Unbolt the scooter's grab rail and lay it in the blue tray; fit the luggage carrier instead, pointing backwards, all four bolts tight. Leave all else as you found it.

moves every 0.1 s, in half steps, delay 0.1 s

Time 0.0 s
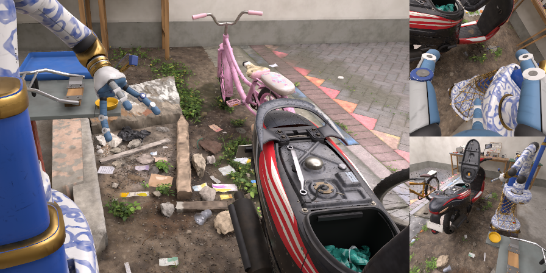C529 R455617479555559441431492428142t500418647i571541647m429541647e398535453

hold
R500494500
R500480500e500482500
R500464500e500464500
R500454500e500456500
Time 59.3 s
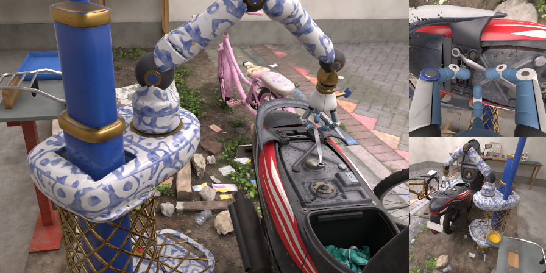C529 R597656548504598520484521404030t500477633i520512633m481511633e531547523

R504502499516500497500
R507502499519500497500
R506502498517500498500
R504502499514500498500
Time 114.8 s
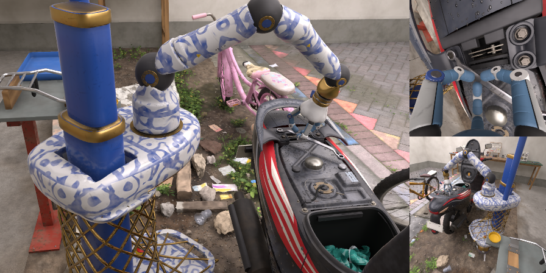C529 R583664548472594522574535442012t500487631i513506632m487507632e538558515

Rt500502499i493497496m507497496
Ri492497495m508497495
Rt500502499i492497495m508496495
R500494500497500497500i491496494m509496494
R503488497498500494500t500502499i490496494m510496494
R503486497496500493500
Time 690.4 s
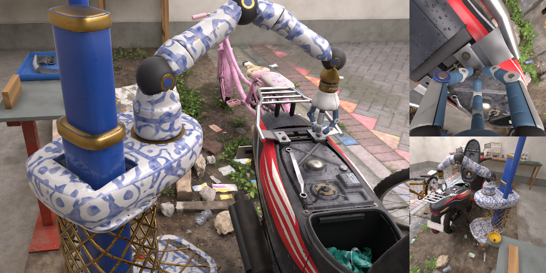C529 R602662553500600500575499433021t500482646i516509646m484509646e529563558

R500498500501382502500
R500500500503382500500
R500500500503382500500
R500500500500382500500
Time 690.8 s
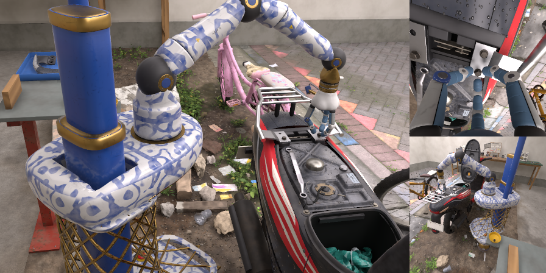C529 R602662553500600500599500516021t500482646i516509646m484509646e531560551

R500498500500380500500e506490476
R500498500500380500500
R500500500500382500500
R500500500501382502500
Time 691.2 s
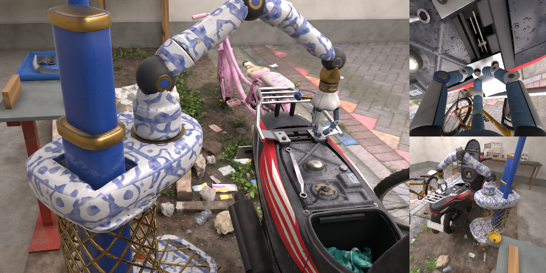C529 R602662553500600500538500592021t500482646i516509646m484509646e533558545

R500500500501382502500
R499500498502382499500
R499498498502382499500
R500498500500382500500e507498475
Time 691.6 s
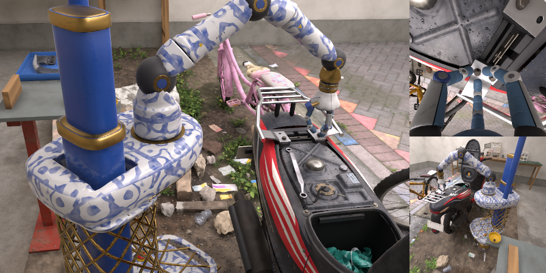C529 R602661553500600500462500593021t500482646i516509646m484509646e535556538

R501500502500382500500
R500502500501380502500
R499504498501382502500
R499508498502380499500
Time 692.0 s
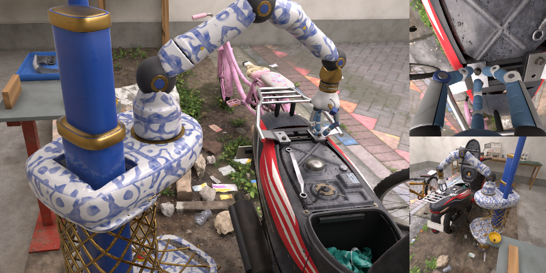C529 R602662553500600500404500528021t500482646i516509646m484509646e537557531

R500508500502414499500
R500508500500462500500
R500506500500492500500t500505500i497498500m504498500
hold
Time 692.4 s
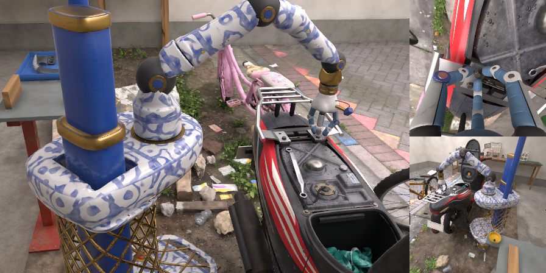C529 R602664553500600500401500489020t500483647i515509646m485509646e538558528

Rt500505500i496498500m504498500
R500500500500500500500t500502500i496498500m504497500
Ri500499500m501499500
Rt500505497i495497497m505497497
Rt500506497m506497496
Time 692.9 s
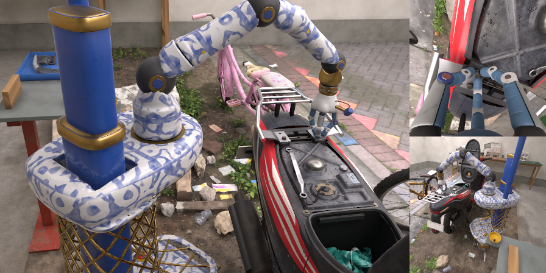C529 R602664553500600500401500489010t500487646i511507646m489506646e538558528

Rt500507497i493496496m507496496
R500500500500532500500
R500500500500580500500t500507497i492496496m508495496
R498500501500610500500t500508496i491495495m509494495
R498500501498618501500t500509496i490495495m509493495
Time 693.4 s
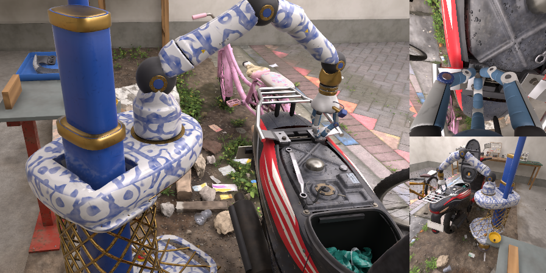C529 R602664553500600500407500538009t500487646i511506646m490506646e537557532

R500500500498618501500i489494494m510493494
R500500500498618501500t500511495i488494493m511493493
R498500501500620500500
R498500501500618500500
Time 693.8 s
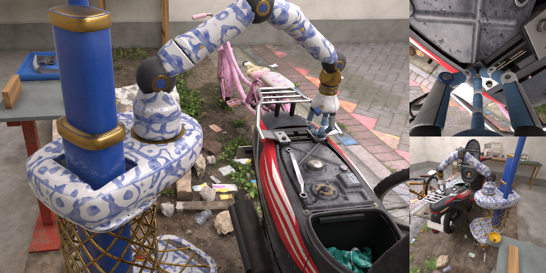C529 R602664553500600500472500596008t500488646i510506645m490506646e536558538

R498500501498618501500
R498500501498620501500
R498500501498618501500
R498500501500618500500e490510538
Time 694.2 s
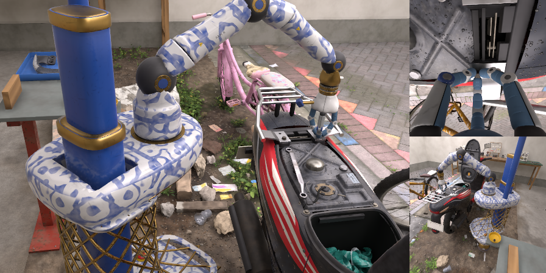C529 R602664553500600500557500582008t500488646i510507645m489506646e534559545

R498500501499618498500i490492494m513493493
R498500501498618501500
R500500500500620500500
R500500500500620500500
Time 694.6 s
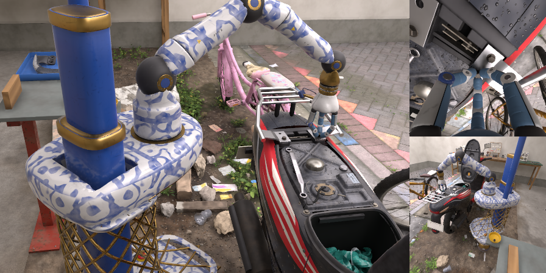C529 R602664553500600500600500507008t500488646i510506645m490506646e532561552

R498500501500618500500
R498502501498620501500
R498502501498620501500
R500500500499620498500e491522532
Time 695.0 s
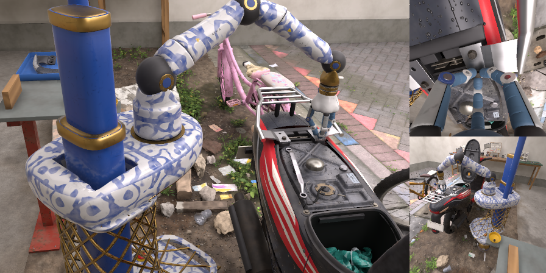C529 R602664553500600500559500419008t500489646i510506646m490506646e530565558

R500502500499618498500
R498502501500618500500
R500502500500618500500
R500502500498618501500
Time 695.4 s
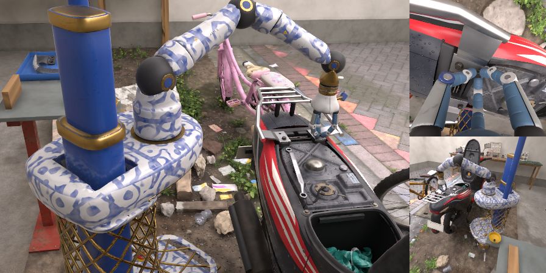C529 R602664553500600501484501401008t500489646i511506646m490506646e529569563

R500502500498618501500
R500502500499620498500e493526525
R500502500499590498500
R500502500500542500500
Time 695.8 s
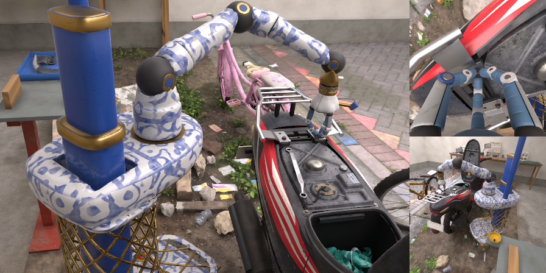C529 R602664553501600500416501446008t500489646i511506646m490506646e527573568

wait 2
Rt500507496i492495495m508495495
Rt500502499i497498499m502498499
Rt500499500i501500500m499500500
Rt500499500i501501500m499501500
Rt500498500i502501500m499501500
Rt500498500i502501500m498501500
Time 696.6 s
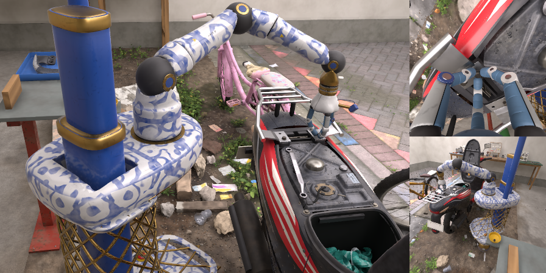C529 R602664553500600500416501446013t500486646i513508646m488507646e527574568

Rt500496500i503501500m497502500
Rt500496500i503502500m497502500
Rt500498500i502501500m498501500
R500498500t500498500i499500500
R500498500500488500500i499499500
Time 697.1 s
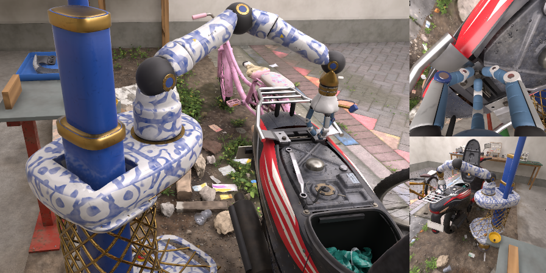C529 R602664553500600500416500446018t500484646i515509646m486509646e527574568

R500494500500446500500
R500490500500404500500
R500488500500384500500i501501500m499500500
R500490500500382500500t500499501e503478482
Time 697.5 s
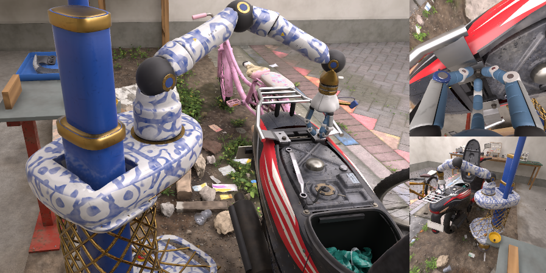C529 R602663553500600500451500413018t500482646i514508646m486509646e528569564

R500494500500380500500e504478480
R499498498501382502500i501500501
R500500500501382502500
R500500500501382502500e506484476
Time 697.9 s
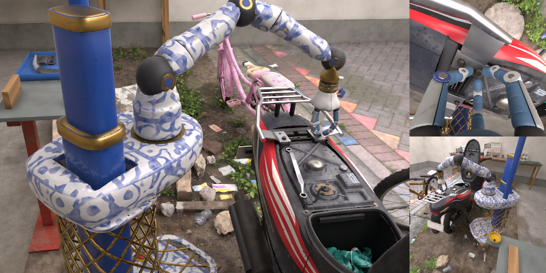C529 R602662553500600500548500412021t500481647i516509647m485509646e529565559

R500498500502382499500
R500498500503382500500
R502500499501380502500
R502500499500380500500
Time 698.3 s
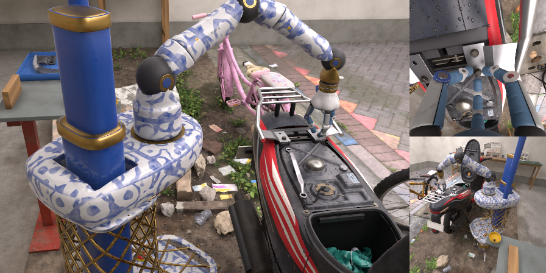C529 R602662553500600500599500483021t500481647i516509647m485509646e531561553

R500500500500382500500e506488476
R497498500500382500500
R498498501501380502500
R500500500501380502500
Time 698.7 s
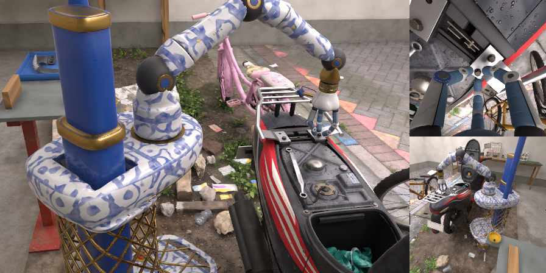C529 R602662553500600500582500557021t500481647i516509647m485509646e532558547

R502500499503382500500
R500500500502380499500
R500498500500382500500e506496476
R500500500500382500500
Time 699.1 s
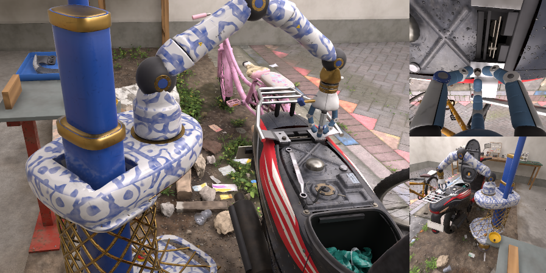C529 R602662553500600500506500600021t500481647i516509647m485509646e534557540

R500500500501380502500
R499500498501382502500
R500500500502382499500
R500502500502384499500
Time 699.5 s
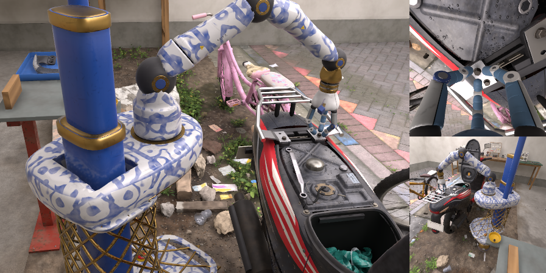C529 R602662553500600500426500567021t500481647i516509647m485509646e537557533

R499506498500382500500
R500508500500394500500
R500508500502436499500
R500506500502478499500t500504500i496498500m502499501
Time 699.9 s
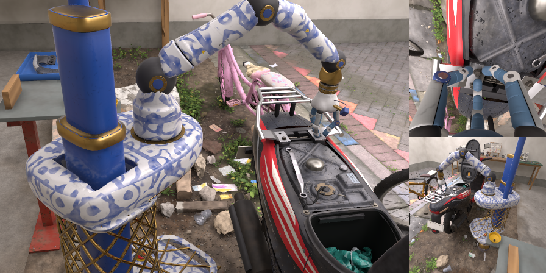C529 R602663553500600500400500490021t500481647i516509647m485509646e539558528

R500504500t500506500i495497500m503498501
Ri495497500m504498501
Ri498499499m503498499
Rt500503498i495497497m504497497
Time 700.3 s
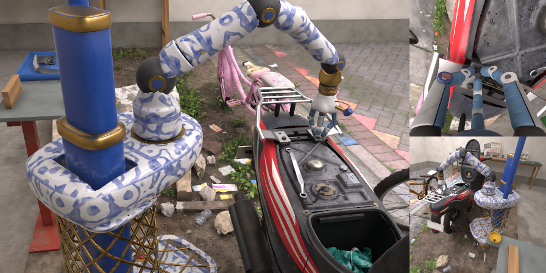C529 R602664553501600500401501489012t500486647i512507647m488507647e539558527

Rt500505497i493496496m505497496
R500500500498512501500i493496496m505497497
R498500501498554501500t500507497i491495495m507497497e496500522
R498500501500596500500t500507497i491494495m508496496
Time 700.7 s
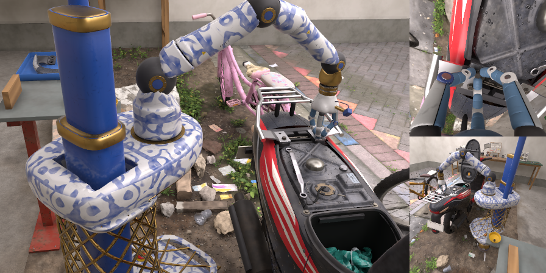C529 R602664553500600500400500507010t500487646i511506646m489507646e538558530

R498500501500614500500t500508497i490495495m508495496
R500500500500618500500t500508496i488496494m507494496
R500500500500620500500
R498500501498620501500t500508496
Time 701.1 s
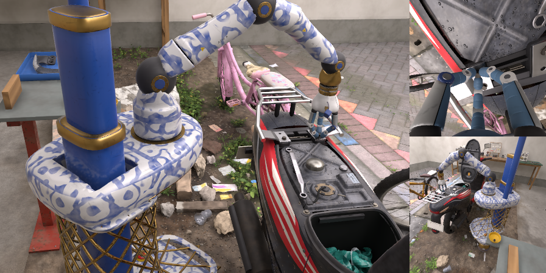C529 R602664553500600500441500581008t500488646i511505646m490507645e536557536

R498500501498620501500t500509496i488495494m508493495e490506540
R498502501498620501500t500510495i487494493m509493494
R500502500500618500500
R500500500500618500500
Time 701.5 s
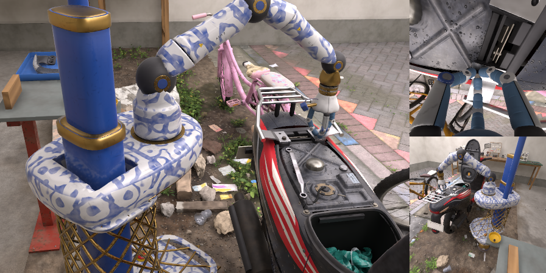C529 R602664553500600501538499593008t500488646i510505646m490506645e534559543

R500500500498618501500
R498502501498618501500
R498502501499618498500
R498502501499620498500e490514538
